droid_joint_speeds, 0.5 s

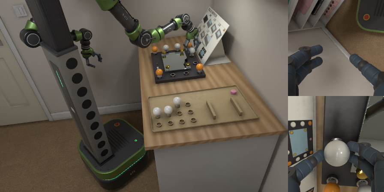R joints 1 25 71 -18 -59 -150, 680 -264 880, 0 1 -100, -89 45 0, 35, tips 0 -26 145, 12 27 147, -12 26 147. L joints -1 -51 132 0 -97 1, 164 220 842, 39 0 -92, -92 0 -39, 46, tips 0 32 145, 12 -31 147, -12 -30 147. Torso joints 692. Base. Camera -439 -1171 1594, 46 65 -61, 75 -65 -12

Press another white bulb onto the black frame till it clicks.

[0.00, 0.01, -0.09, -0.02, 0.07, 0.03, 0.84, 0.000, 0.005, -0.003, 0.000, -0.007, -0.004, 0.000, -0.005, -0.004, -0.01, 0.00, 0.00, 0.00, -0.01, 0.01, 0.64, 0.000, 0.000, 0.000, 0.000, 0.000, 0.000, 0.000, 0.000, 0.000, 0.000, 0.000, 0.000, 0.000]
